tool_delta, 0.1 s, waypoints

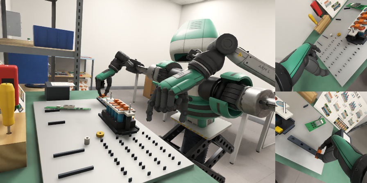R -154 253 894, 1 100 0, -84 1 -54, 3, tips 15 33 124, 16 59 126, 7 44 66, -10 40 59, -21 40 53. L 97 166 433, 0 100 -1, 98 0 21, 53, tips 16 -1 125, 15 -93 125, 6 -43 74, -10 -41 66, -22 -39 59. Base. Camera 313, 3 24 97, 99 -13 0

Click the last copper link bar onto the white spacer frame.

R600517439500500501497t501512497i502488496m500501496r500501498l500501498 L500499501500500500501t500499500i500500500m500500500r500500500l500500500 B500500500
